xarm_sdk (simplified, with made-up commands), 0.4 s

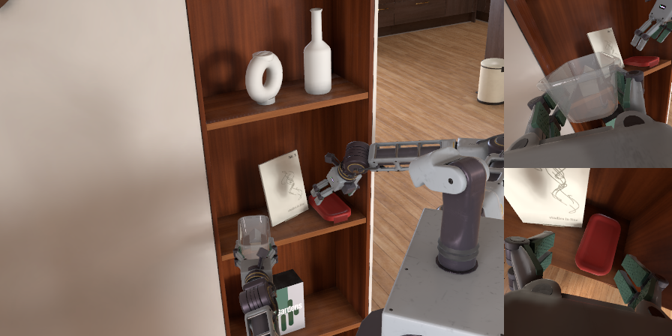R 479 -693 106, 48 -39 -79, -64 -76 -1, 107. L 584 -336 102, 45 -89 -1, -89 -45 1, 78. Camera -49 866 1024, 41 -80 -44, -90 -43 -7
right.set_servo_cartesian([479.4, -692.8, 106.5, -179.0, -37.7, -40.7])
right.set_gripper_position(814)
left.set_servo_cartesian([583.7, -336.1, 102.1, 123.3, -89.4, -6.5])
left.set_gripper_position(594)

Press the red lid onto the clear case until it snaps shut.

right.set_servo_cartesian([473.9, -725.6, 86.1, -179.2, -37.9, -45.7])
left.set_servo_cartesian([583.5, -336.0, 102.5, 103.4, -89.5, 13.5])
left.set_gripper_position(509)
